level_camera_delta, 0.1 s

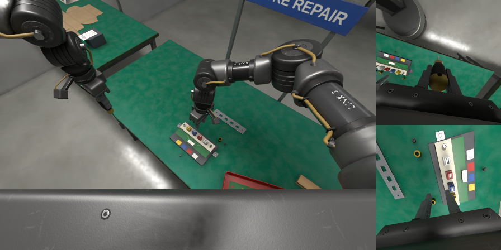R 59 648 383, 0 100 0, -68 0 -74, 33. L -300 453 354, 0 100 0, -80 0 60, 32. Base. Head 0 60. Camera 1528, 0 87 50, 100 0 0

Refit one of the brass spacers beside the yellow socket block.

R486510545500500500500 L500500500500500500468 B500500500
